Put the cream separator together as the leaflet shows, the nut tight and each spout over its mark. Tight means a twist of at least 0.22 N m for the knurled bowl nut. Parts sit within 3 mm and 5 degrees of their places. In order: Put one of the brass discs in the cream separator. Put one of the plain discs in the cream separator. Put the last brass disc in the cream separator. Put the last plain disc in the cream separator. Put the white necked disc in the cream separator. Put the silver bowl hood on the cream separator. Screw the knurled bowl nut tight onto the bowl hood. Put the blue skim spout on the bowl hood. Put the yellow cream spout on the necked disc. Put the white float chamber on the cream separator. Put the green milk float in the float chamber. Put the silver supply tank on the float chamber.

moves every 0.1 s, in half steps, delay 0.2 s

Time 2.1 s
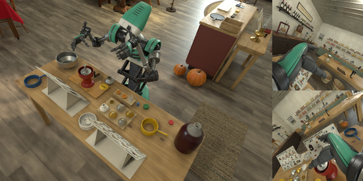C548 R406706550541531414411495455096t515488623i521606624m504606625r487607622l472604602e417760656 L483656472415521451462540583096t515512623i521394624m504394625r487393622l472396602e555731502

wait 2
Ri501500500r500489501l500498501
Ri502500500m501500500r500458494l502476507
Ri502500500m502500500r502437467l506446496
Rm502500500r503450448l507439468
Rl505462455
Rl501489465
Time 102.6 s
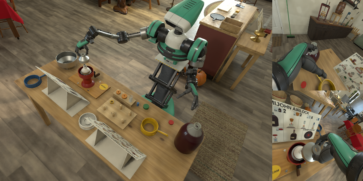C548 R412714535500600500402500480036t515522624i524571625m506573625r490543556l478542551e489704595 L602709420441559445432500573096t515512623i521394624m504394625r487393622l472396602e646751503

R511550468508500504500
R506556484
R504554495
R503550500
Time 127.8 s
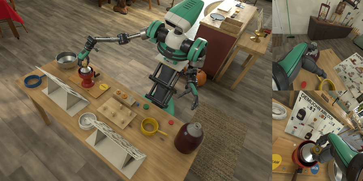C548 R414735527500600501425501434035t515521624i524570625m506572625r490541566l479539559e491710599 L602709420441559445432500573096t515512623i521394624m504394625r487393622l472396602e646751503

R498496501498500501500t500502500i500496501m500495501
Rt501510498i500499499m500498499r500500499
Rt502523494i499494497m500495497r500500497l500500498
Rt503533489i498488496m500489495
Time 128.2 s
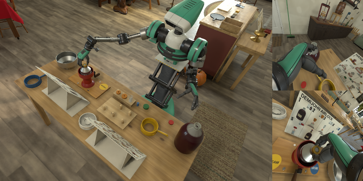C548 R414735527500600501425500434032t515521625i524568626m506568625r490541566l479539559e491710599 L602709420441559445432500573096t515512623i521394624m504394625r487393622l472396602e646751502

R500498500500502500500i498487496m500488495r500500497l501500497
R499498498500514500500t503532489i498485496m500485494r500500497
R499498498500528500500l501501498
R497498500500538500500r500500497l500500498
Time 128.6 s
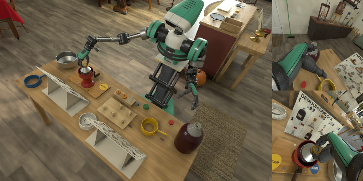C548 R414735528500600501425500434029t515525624i524568625m506569625r490541563l479539557e491710599 L602709420441559445432500573096t515512623i521394624m504394625r487393622l472396602e646751502

R498498501500540500500i498487496m499485494l500500498
R497498502500540500500
R497498502500540500500t509532489r500501497l500501498
R495498503500528500500t512532489i498489497
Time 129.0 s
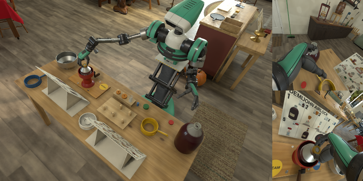C548 R414735527500600501412500453028t510525624i524566625m507570625r490540560l479540554e491711598 L602709420441559445432500573096t515512623i521394624m504394625r487393622l472396602e646751502

hold
Rt514532489m499484494r499501499l500501499
hold
R497498502500504500500t515532488r500501499l500501499
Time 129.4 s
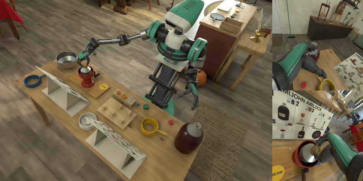C548 R414735527500600500405500469027t509525624i525565625m507569625r490541557l479541552e491711596 L602709420441559445432500573096t515512623i521394624m504394625r487393622l472396602e646751502

R497498502500516500500
R497498502500528500500
R495498503500524500500t513532488i497488496m498484493r499501499
hold
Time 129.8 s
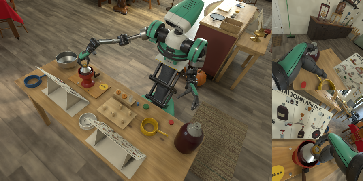C548 R414735527500600500404500472027t511525624i525565625m507569625r490542556l478542551e491711596 L602709420441559445432500573096t515512623i521394624m504394625r487393622l472396602e646751502

R495498503502506499500
Rt514532488
hold
R498500501500500500500
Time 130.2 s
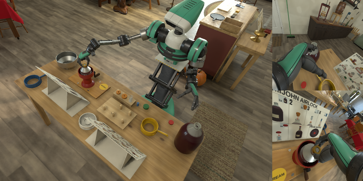C548 R414735527500600500402500481027t512525624i525565625m505569625r489543556l478542551e491711594 L602709420441559445432500573096t515512623i521394624m504394625r487393622l472396602e646751503

Rt515533488
R498500501
hold
R500500500500500500500
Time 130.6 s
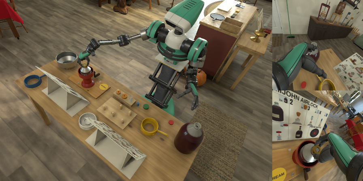C548 R414735527500600500402500480027t513525624i525565625m505569625r489543556l478542551e491711594 L602709420440559445432500573096t515512623i521394624m504394625r487393622l472396602e646751502

hold
hold
hold
hold
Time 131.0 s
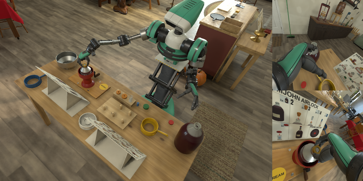C548 R414735527500600500402500479027t515525624i525565625m505569625r489543556l478542551e491711594 L602709420440559445432500573096t515512623i521394624m504394625r487393622l472396602e646751502

Rt506517495i498493498m500492497
Rt499500500i500499500m500499500
Rt500499500i500501500m500501500
Rt501499500i500502500m500502500
Rt502499500i500502500m500503500
Rt501498500i500503500m500503500
Rt501491500i500508500m501508500r500499504l501498502
Ri499509500m501508500l501498503
